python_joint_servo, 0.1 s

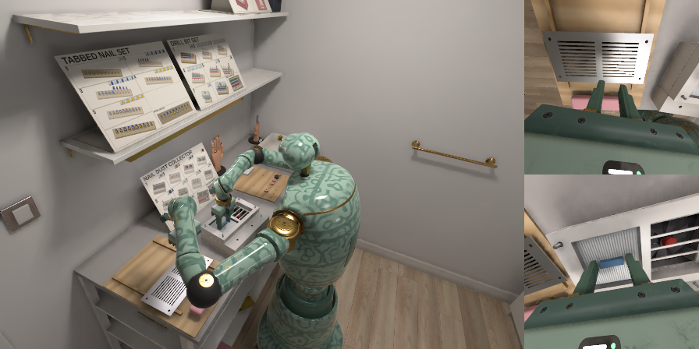R joints 105 -5 -92 89 126 -107 136, 418 106 90, 0 0 -100, -14 -99 0, 50. L joints 108 76 -83 122 140 -124 79, 422 355 148, 0 1 -100, -18 -98 -1, 25. Torso joints 219. Base. Camera -82 894 971, 33 -77 -55, -90 -43 7
right.servo_j([1.841, -0.091, -1.598, 1.560, 2.197, -1.862, 2.379])
right.gripper.move(0.050)
left.servo_j([1.887, 1.332, -1.450, 2.134, 2.436, -2.158, 1.377])
left.gripper.move(0.025)
torso.move(0.219)
base.move(0.000, 0.000, 0.000)

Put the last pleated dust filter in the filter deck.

right.servo_j([1.875, -0.088, -1.585, 1.559, 2.238, -1.876, 2.378])
